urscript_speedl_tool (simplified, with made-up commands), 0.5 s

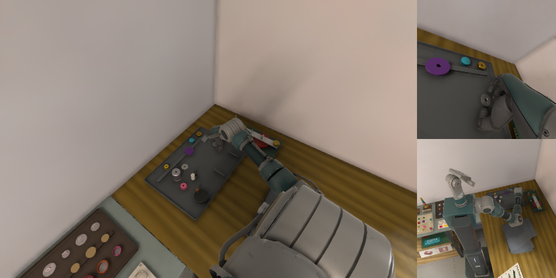R 35 679 572, 0 100 1, -36 -1 93, 24, tips 17 19 107, 16 74 107, 6 43 74, -10 40 66, -21 39 60. Base. Head -46 48. Camera 682, 0 75 67, 100 0 0

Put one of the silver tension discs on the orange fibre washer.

speedl(in_tool([0.000, 0.000, 0.010, 0.00, 0.00, 0.00]), a=5)
rq_move(191)
set_thumb([-0.001, 0.003, -0.001])
set_index([0.000, -0.001, 0.002])
set_middle([0.000, 0.000, 0.000])
set_ring([0.000, 0.000, 0.000])
set_little([0.000, 0.000, 0.000])
set_base([0.000, 0.000, 0.000])
set_head([0.00, 0.00])
